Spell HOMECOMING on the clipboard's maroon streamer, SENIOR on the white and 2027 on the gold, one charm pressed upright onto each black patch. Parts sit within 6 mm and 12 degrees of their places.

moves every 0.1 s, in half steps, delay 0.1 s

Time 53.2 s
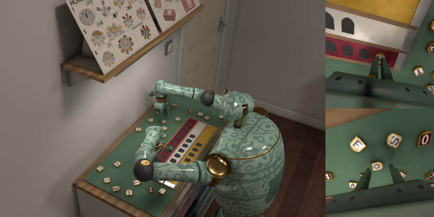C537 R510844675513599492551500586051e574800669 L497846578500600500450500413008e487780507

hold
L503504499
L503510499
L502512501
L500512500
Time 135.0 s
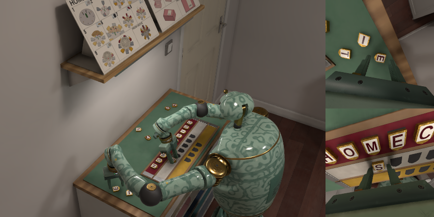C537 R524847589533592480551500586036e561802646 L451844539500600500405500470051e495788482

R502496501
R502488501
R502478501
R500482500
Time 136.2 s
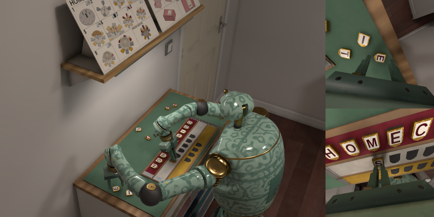C537 R524844589533592480551500586008e561800647 L451844540500600500405500470051e495788482

R500508500
R502512501
R502512501
R502510501
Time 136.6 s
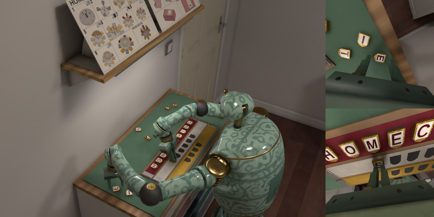C537 R524846589533592480551500586008e561801647 L451844539500600500405500470051e495788482

hold
hold
L502514501500498500500
L503526499
L503528499
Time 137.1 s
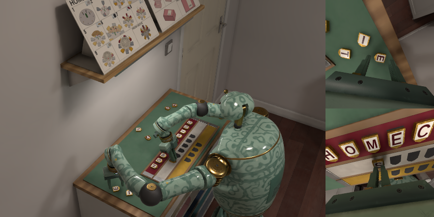C537 R524846589533592480551500586008e561801647 L451846540500600500405500469051e495789482

L500520500
L500512500
hold
hold
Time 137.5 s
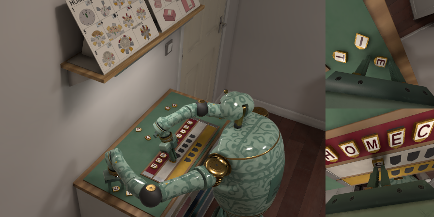C537 R524846589533592480551500586008e561801647 L451850539500600500405500469051e495790482

L499498502500500500460
L499498502500500500460
L500498500500500500460
L500500500500500500490
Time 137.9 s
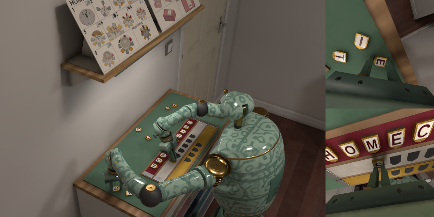C537 R524846589533592480551500586008e561801647 L451850539500600500405500469034e495789482

L500500500500500500490
L502500501500500500490
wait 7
L499500502
hold
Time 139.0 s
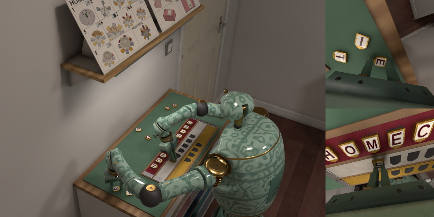C537 R524846589533592480551500586008e561801647 L451850540500600500405500469034e495790482

hold
hold
R502492501 L500476500
R505474504500504500540 L505456504
R520468523503526504540 L529452523499508502500
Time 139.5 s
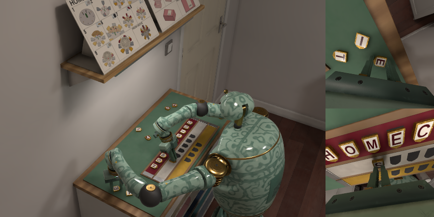C537 R524845589533592480551500586008e561800647 L451847540500600500405500469034e495788482

R540476546505552507539 L561464545499518502500
R555486571509574509500 L585480563500526500500
R563494581512588508500 L598492574499530497500
R566498583514594507500 L603500576499532497500
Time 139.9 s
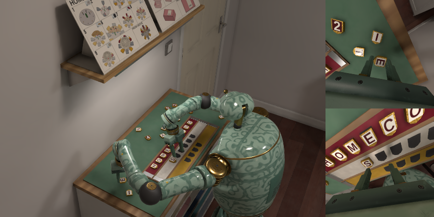C537 R533840600519595474581500559051e574796669 L464841550499600500402499482034e494786485

R566500583515594505500 L605500577501532498500e482484542
R566500583517592502500 L605500577501532498500e479480557
R566498583518592500500 L605500577501532498500e478482569
R566498585518594495500 L602500578501532498500e479480576
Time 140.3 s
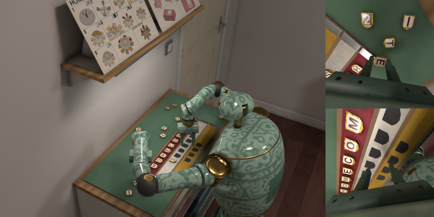C537 R546840617499598479600500495051e594788686 L485841566499600500400499505034e489782496

R566500583517594493500 L602500578501530498500e481482586
R566500583515592492500 L603500576500530500500
R566498583514592489500 L603500576501532498500
R566498585511594486500 L604500579501532498500
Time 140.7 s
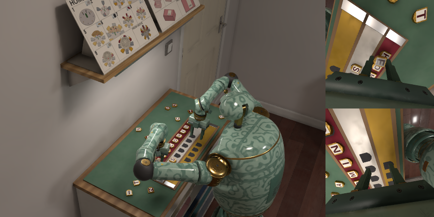C537 R560840634494600493575500434051e613778692 L507841582499600499404499528034e486778517

R566498585510592485500 L599500576501530498500
R566498585508592484500 L588504567503526499500
R566498583504594482500 L571508554503522499500
R566500583502594481500 L542510532
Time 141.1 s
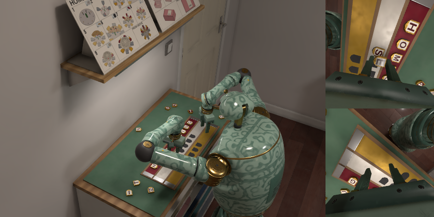C537 R573840652502600500518499402051e632775694 L526842597499600500412499547034e489777538

R566500583500594482500 L514510511501504498500
R566498583498594481500 L502506501
R566498583495594482500
R566500583492594485500
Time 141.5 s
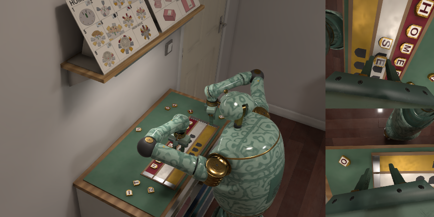C537 R587840669513599492453499412051e651779693 L529843600500600500413500550034e489778541

R565502582491590487500
R556506572489580490500
R547512558491566491500
R530516534495538496500
